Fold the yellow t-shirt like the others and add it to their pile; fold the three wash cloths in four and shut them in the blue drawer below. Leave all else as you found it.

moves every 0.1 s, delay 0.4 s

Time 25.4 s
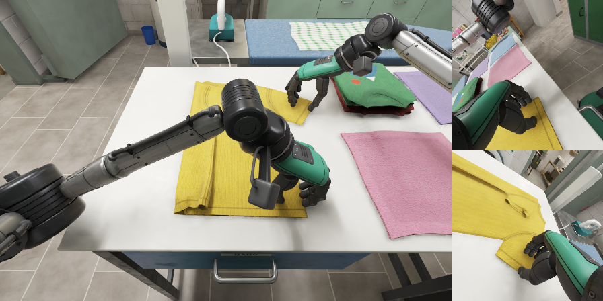C550 R551592369500600500412500548030t515524625i521569625m504569625r488570622l472572610e601552282 L531592297500600500400500501030t515476625i521430626m504430625r488430622l472428609e430575286 E500542

R500503500t500508498i500496499r500494500l500494500 Lt501492498i500504499r500507500l500506500
R499503501t501516496i500493498m500496499r500494500 L499502500t502485496i500508498m500504499l500506500
Rt502518495i500491498m500496499r500495500l501496500 Lt502483496i500509498m500504499l500505500
Rt501514496i500492498m500496499 Lt502486496i499507498m500504499r500502500
R500502500t501512496i500492498m500496499r500498500l500498500 L499501500t501486495i499508498m500505499r500502500l500502500
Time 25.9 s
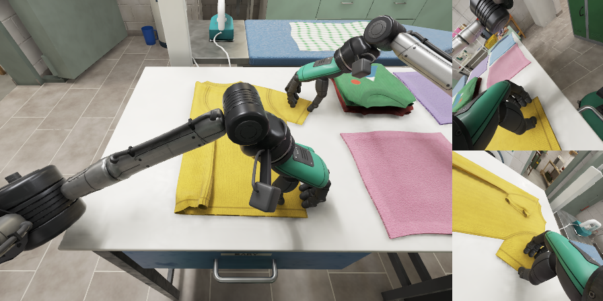C550 R551593370501600501412500548030t515524625i521569625m504569625r488570622l472571610e601552282 L532593297500600500400500501030t514476625i521431626m504431625r488430622l472429609e430576286 E500542

R499501500t501511496i500492498m500495499r500497500l500497500 L498501500t501488496i500507498m500505499r500503500l500503500
R498501501 L497500500t501491497i500507498r500503500
R497501501499500500500t501512495i499490497m500496499r500497500l500497500 L496500500t501488495i500510497m500504499r500503500l501503500
R497501502t501512495m500497500r500497500l500497500 L495501500m500504499r500503500l501503500
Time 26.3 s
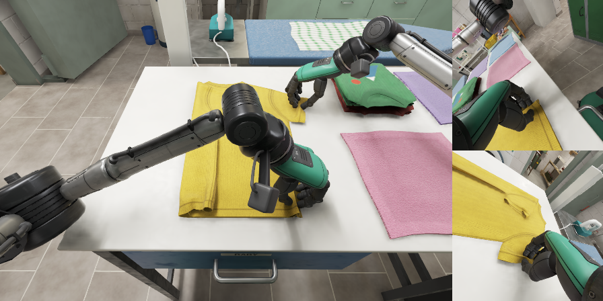C550 R551593370500600501412500548005t517542620i521560623m504564624r488563622l473565610e601552282 L531594297500600500400500501006t516459621i521440623m504436624r488437622l472435609e430576286 E500542

R497501502t502516493i499488496m500496499 L495501500t502485493i499513496m500505499
R497502502t503522488i499484494m500494498r500498500l500498500 L494501500t503478489i499517494m501507498r500502500l500502500
R497502501t503523487i499482493m500494498r500498500l500498500 L494501500t503476487i499518493m501507497r500502500l500502500
Rt503523487m501494498r500498500l500498500 L494501500t503475486i499519492m501508497r500502500l500502500
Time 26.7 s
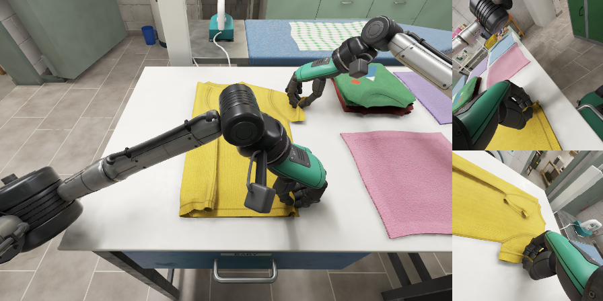C550 R550593370500600500412500548000t516545620i521559624m504559623r488560622l472562610e600552283 L530594297500600500400500501000t517455620i521441624m504440623r488440622l472438609e429576286 E500542

R499502500500500500500t504524487i500481493m501494498r500498500l500498500 L494501501500500501500i499520492m500508497r500503500l500502500
L495501501
Rt504525486i500480492m500493497r500498500l500498500 Lt504475486i500521492m500508497l500502500
L498502500t503474486r500501500
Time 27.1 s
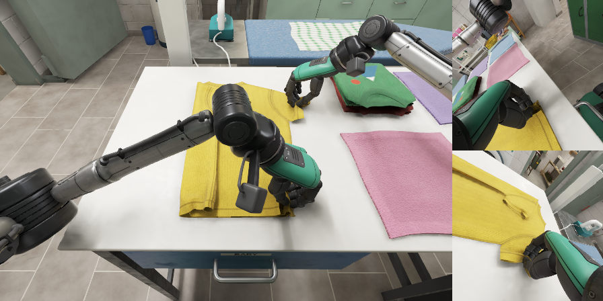C550 R549593371500600500412500548000t516546620i520559624m504556623r488557622l472559610e599553284 L528593297501600500400501501000t517455620i521441625m504442624r488443622l473441609e427576285 E500542

Rt504526485i500479491m500493497l500498499 Lt503473485i499521491m501509496r500501500
R500502501r500499500 Li499522491r500502500l500501500
Ll500501500
hold
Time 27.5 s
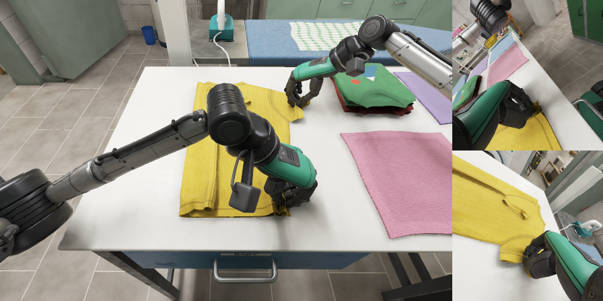C550 R549593371500600500412500548000t516546620i519559625m504556623r488555622l472557610e599553284 L527593297500600500400500501000t516455621i521441625m504443624r488446622l473444609e425576285 E500542

L500502501
Lt505472484
hold
R500501500 L500501501
